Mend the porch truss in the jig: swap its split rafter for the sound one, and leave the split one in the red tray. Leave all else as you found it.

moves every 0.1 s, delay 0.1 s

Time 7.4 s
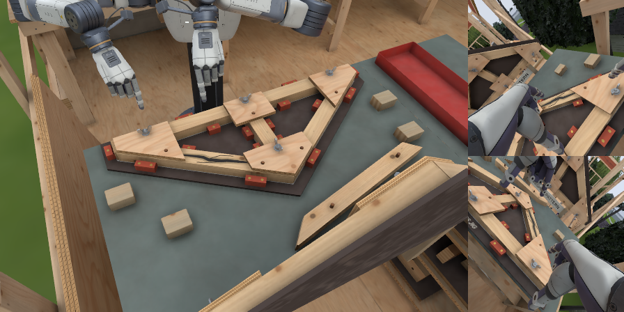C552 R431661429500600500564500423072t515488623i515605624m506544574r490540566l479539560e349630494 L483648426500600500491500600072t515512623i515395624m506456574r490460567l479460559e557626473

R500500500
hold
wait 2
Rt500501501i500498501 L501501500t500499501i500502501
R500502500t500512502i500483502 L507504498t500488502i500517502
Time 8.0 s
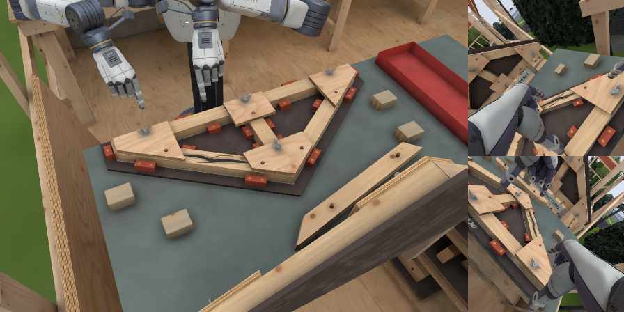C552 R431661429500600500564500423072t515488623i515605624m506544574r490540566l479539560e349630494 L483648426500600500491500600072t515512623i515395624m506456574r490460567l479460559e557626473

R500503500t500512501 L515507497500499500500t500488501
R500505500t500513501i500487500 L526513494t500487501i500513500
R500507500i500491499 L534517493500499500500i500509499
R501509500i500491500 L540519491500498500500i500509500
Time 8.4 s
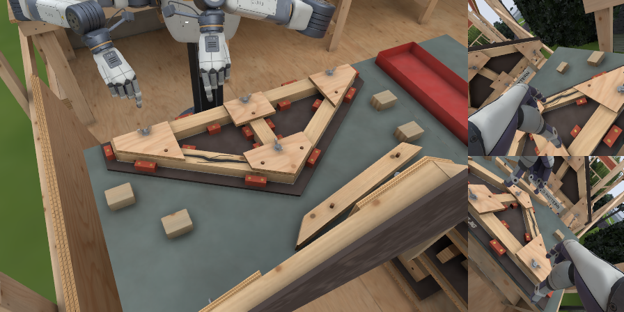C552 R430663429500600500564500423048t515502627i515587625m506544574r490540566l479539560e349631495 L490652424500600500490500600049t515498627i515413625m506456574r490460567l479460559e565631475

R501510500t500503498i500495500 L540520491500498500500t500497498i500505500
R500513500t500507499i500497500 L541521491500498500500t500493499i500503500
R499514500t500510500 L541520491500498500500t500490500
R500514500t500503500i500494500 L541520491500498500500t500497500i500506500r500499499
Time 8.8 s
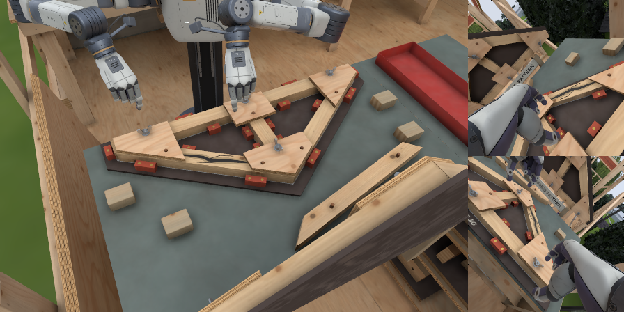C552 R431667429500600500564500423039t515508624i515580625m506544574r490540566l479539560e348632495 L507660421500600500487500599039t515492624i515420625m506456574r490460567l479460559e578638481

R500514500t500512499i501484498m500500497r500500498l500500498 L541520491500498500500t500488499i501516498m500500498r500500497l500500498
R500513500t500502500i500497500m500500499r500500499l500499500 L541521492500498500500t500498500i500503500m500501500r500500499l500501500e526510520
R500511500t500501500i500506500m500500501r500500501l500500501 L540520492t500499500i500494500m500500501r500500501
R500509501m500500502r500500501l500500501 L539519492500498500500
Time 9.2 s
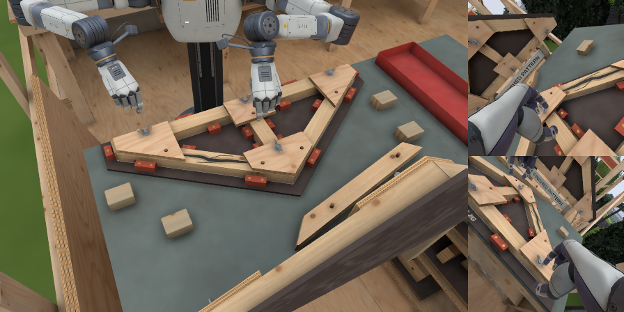C552 R431673429500600500564500423027t515516624i515572625m506544573r490540565l479539559e348634495 L524669417500600500485500599026t515484624i515428625m506457573r490460565l478461559e588643490

R500508500 L536519492
R500505500 L529514493
R500504500 L519510495500499499500
L509505498
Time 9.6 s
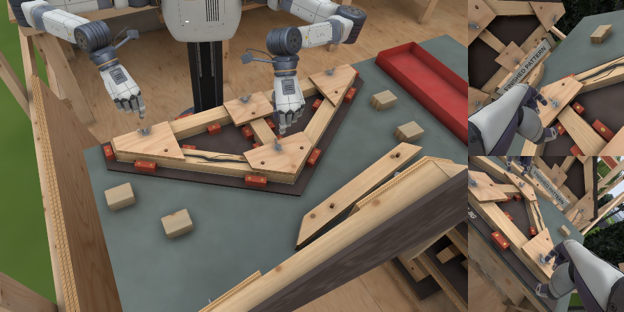C552 R431676429500600500564500423032t515514624i515579625m506543574r490540566l478539560e348635495 L538675414500600500483500599032t515486624i515421625m506456575r490460566l478461559e593646495

L503502500
hold
hold
R498508499 L499508500
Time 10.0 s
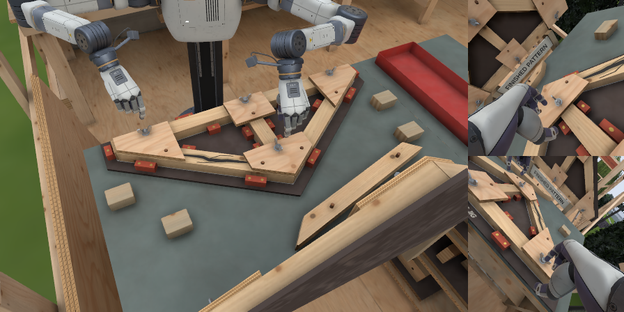C552 R431676429500600500564500423032t515514624i515579625m506543574r490540566l478539560e348635495 L540676414500600500483500598032t515486624i515421625m506456575r490460566l478461559e594646495

R496516498 L498516500
R497520499 L498519500
R498517499 L498517501
R495511496 L495510505
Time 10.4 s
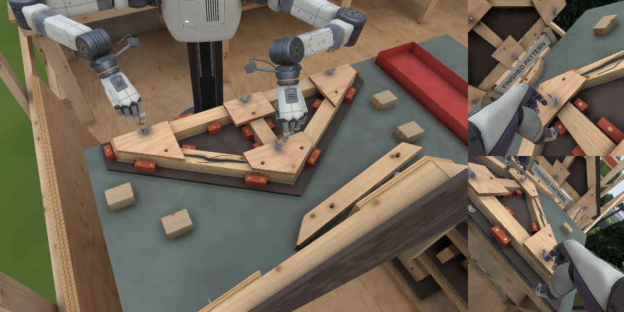C552 R429683428500600500564500423032t515514624i515579625m506544574r490540566l478539560e347638496 L539683414500600500483500598032t515486624i515421625m506456575r490460566l478461559e594649496

R491504492 L492504509
R492500489 L488500508
R495500487 L487500505e497497496
R500500487 L487500500
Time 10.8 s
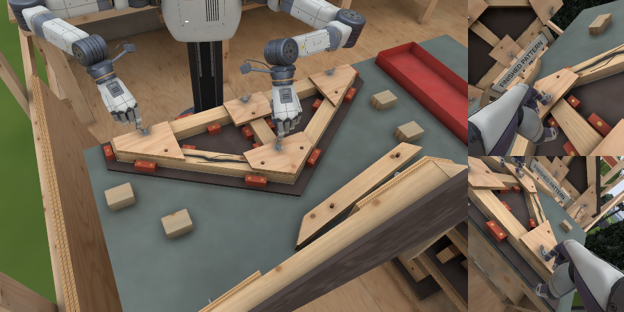C552 R427684424500600500565500424031t515514624i516578625m506544574r490540566l478539560e347638495 L534684417501600500482500598033t515486624i515420625m506456575r490460566l478461559e593650495

R504500487 L488500496
R507500488 L488500492
R509501490i499504501e510493488 L489500489
R512501493e509494489 L493500487i501500501
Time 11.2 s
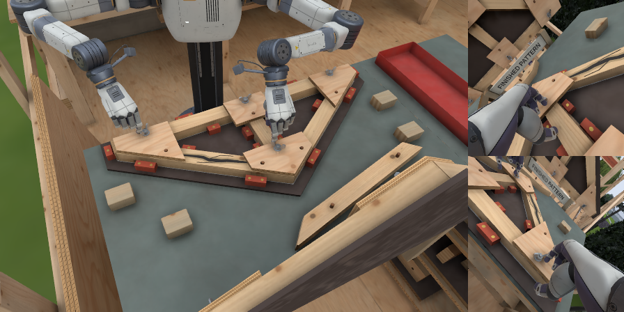C552 R429684420500600500564500424031t515514624i515577625m506543574r490540566l478539560e350638491 L530684415500600500482500598032t515486624i515422625m506456575r490460566l478461559e590649491

R514500496i499505501 L497501485
R515500501i499504500 L503501484
R514500506 L507501485i500497500
R512500509 L512500488i500496500
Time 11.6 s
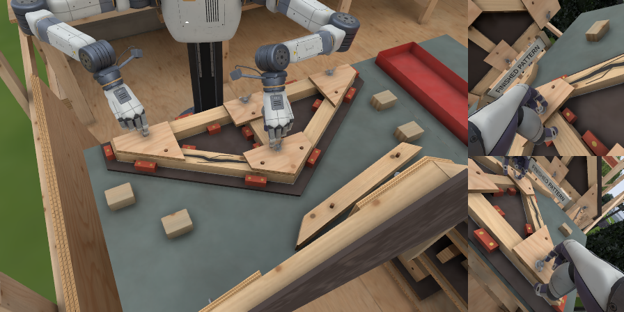C552 R434684420500600500564500423033t515514624i514580626m506544574r490540566l478539560e353637488 L530684409500600500483500598031t515486624i516424626m506456575r490460566l478461559e587649489

R509500512 L516500493
R505500514i501500500 L517500498i499495500
R501500515 L517500503
R496499514i502497500 L515500508
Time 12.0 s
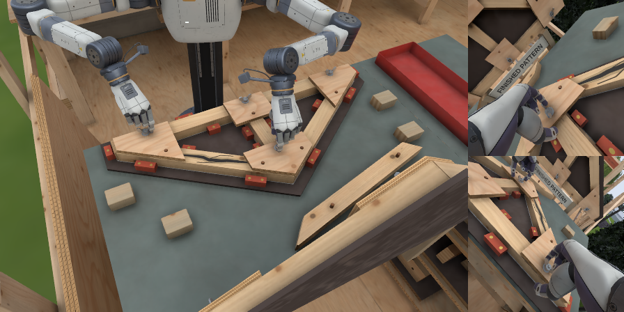C552 R437684425500600500564499423034t515514624i514584626m506544574r490540566l478539560e352637489 L536684407500600500483500599033t515486624i516420626m506456575r490460566l478461559e590650491

R492499513 L512500512
R489500510i502495499 L507500516
R487500506i501494499 L502499517i499502500
R485500502i501493499 L496499516i499504499e506496506
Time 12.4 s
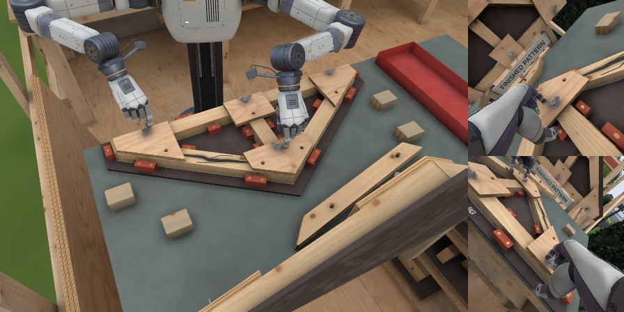C552 R433684429500600500564500424034t515514624i516582625m506544574r490540566l478539560e348638494 L540684413500600500483500598035t515486624i515416626m506456575r490460566l478461559e594650496

R485500498i500494500e495499508 L491500514i499505499
R486499493 L487500510i500506499
R489499489i499496500 L484499506i501506500
R492501487i499498500 L483500500i501506500
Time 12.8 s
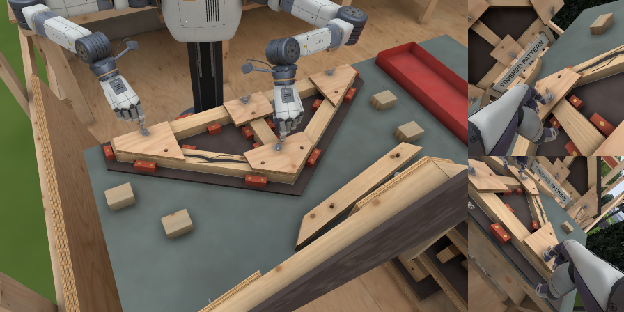C552 R427684426500600500565500424031t515514624i516576625m506544574r490540566l478539560e347638496 L535684418500600500482500598033t515486624i514420625m506456575r490460566l478461559e594648495

R496501485i498500500 L483500495
R501501485i498502500 L485500490
R505501486i498504500 L488500487i502502501
R509501488 L495501484
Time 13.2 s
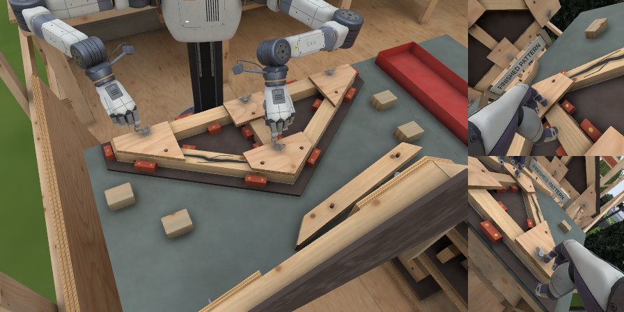C552 R428684421500600500564500424030t515514624i515574625m506543574r490540566l478539560e349638493 L530683414500600500482500598031t515486624i514424625m506456575r490460566l478461559e589648491

R512501491i499506501 L500501483i502499501
R514501495i499506501 L506501484i501496500
R515500499i500507501 L510501486i500495500
R515500504i500505500 L514501491i499494500
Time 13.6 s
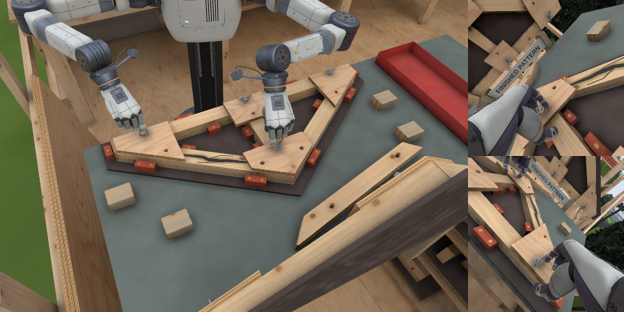C552 R432684419500600500564500423032t515514624i514579626m506544574r490540566l478539560e352637489 L531684408500600500483500598030t515486624i516425625m506456575r490460566l478461559e587649489

R514500508 L517500496i499494500
R510500511 L518500501i499494500
R507499514i501501500 L517500506
R502499515i502499500 L513500511i498497500
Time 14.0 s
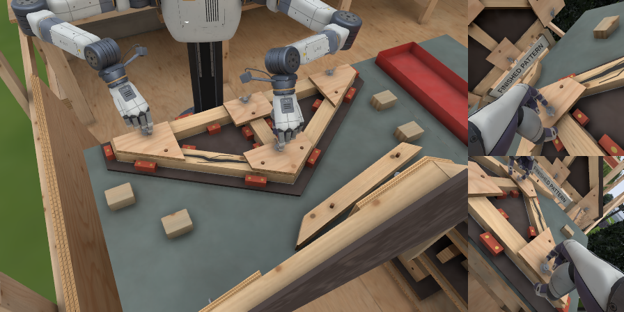C552 R437684424500600500564500423034t515514624i514584626m506544574r490540566l478539560e352637488 L538684408500600500483500598034t515486624i516418625m506456575r490460566l478461559e591649492

R498499515 L509499514
R494500514i502496500 L504499516i498501500
R490500511i501495500 L498499517i499503500
R487500507i501494500 L493500515i500505500
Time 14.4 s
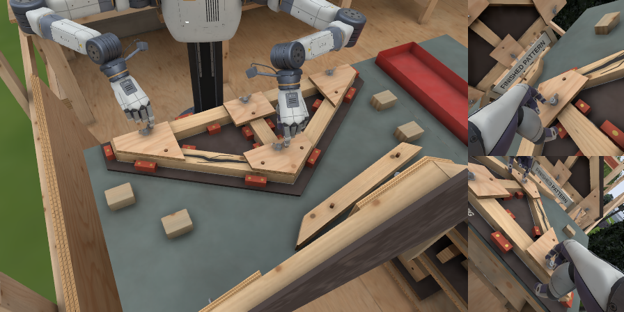C552 R435684428500600500564500423035t515514624i515584626m506544574r490540566l478539560e349638492 L540684414500600500482500598035t515486624i514415625m506456575r490460566l478461559e594649496

R485500504i500493499 L488500512i500506500
R485500499i500493499e496497508 L485500507i501507500
R486500495i500493499e497496506 L484500503i501507500
R489499491i499495500e499498502 L485499499i502506500
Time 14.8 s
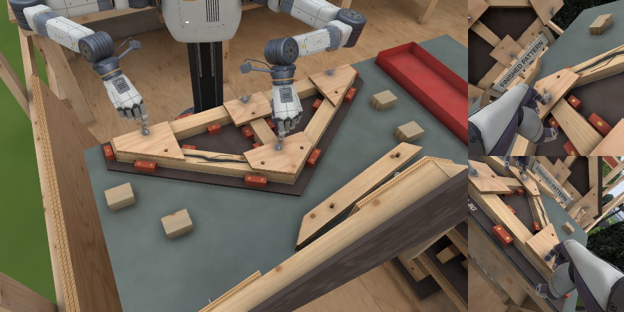C552 R429684428500600500565500424031t515514624i516577625m506544574r490540566l478539560e347637496 L534684417500600500482500598033t515486624i514420625m506456575r490460566l478461559e593650495

R492500490e501502498 L487499496i502505500
R495500491i499499500e502501497 L491500495
R497501494i499501500 L495501495i501501500
Ri499503500
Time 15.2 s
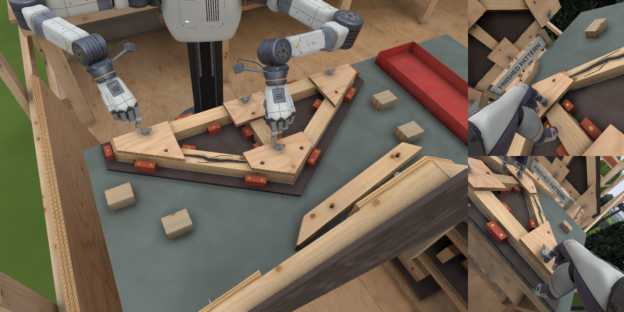C552 R427684425500600500565500424030t515514624i516575625m506544574r490540566l478539560e347637496 L531683416500600500482500598030t515486624i515425625m506456575r490460566l478461559e591650492

R500500498i498504501 L499500498i501498500
Ri498505501 Li500497500
Li500496500
Ri499504500 Li500495500
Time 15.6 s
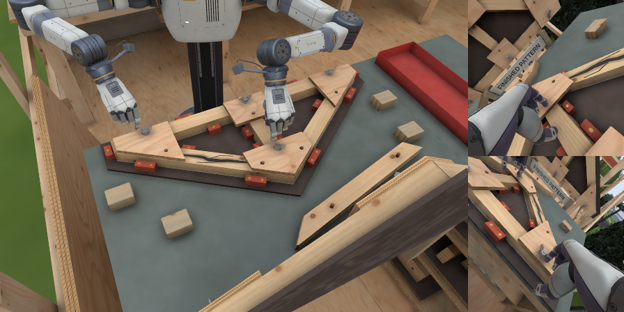C552 R427684425500600500564500424031t515514624i515577626m506543574r490540566l478539560e347637496 L531683416500600500482500598031t515486624i515424625m506456575r490460566l478461559e590649492

Ri499504500 Li500495500
Li500495500
L500501498i500495500
R501500494i500504499 L498501494
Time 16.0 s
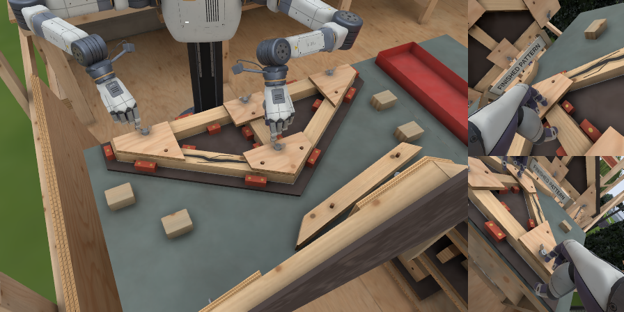C552 R427683425500600500564500423032t515514624i514578626m506544574r490540566l478539560e347637496 L531683415500600500483500598032t515486624i515422625m506456575r490460566l478461559e590649492

R501500489 L496501490i500495500
R504501486i500505499 L497500486
R507501487 L500501485
R511501489 L505501485i500496501
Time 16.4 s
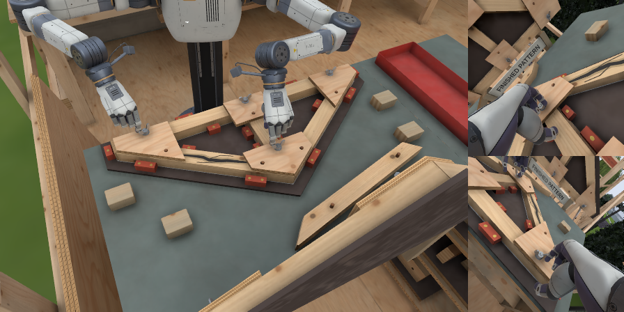C552 R428683420500600500564500424032t515514624i515579625m506544574r490540566l478539560e350637492 L530683411500600500483500598032t515486624i515421625m506456575r490460566l478461559e588650489

R514501493 L510501487
R517500499i500504501 L515500491
R517500505 L517500496i499499500e508496507
R514500510i501501501 L517500502i499499500
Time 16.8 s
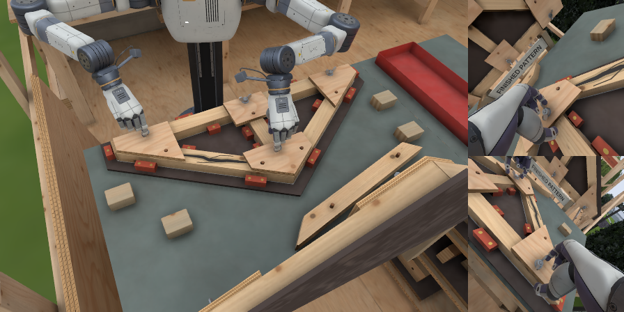C552 R434684419500600500564500423034t515514624i514583625m506544574r490540566l478539560e353637488 L534683407500600500483500599033t515486624i516419626m506456575r490460566l478461559e588649490

R510500513 L516500507
R505499515i501498500 L513500511i499500499
R500499517i501497500 L508500514
R495499516i501496500 L503500516i499503499
